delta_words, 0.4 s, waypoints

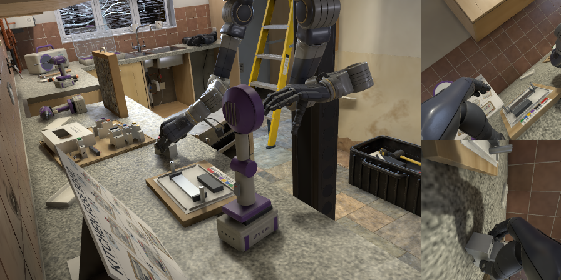R -204 456 1123, -56 68 47, -65 -1 -76, 31, tips 15 21 125, 24 67 126, 7 67 126, -10 43 56, -22 42 51. L 151 312 874, -63 76 -15, 74 64 18, 96, tips 15 12 123, 21 -106 124, 4 -106 125, -13 -107 122, -28 -104 102. Base. Camera 1402, -4 37 93, 99 10 0

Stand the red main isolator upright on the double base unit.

R down 1 tipaway 0 open 13t500492500i500510500m500510500r500499501l500499502 L right 0
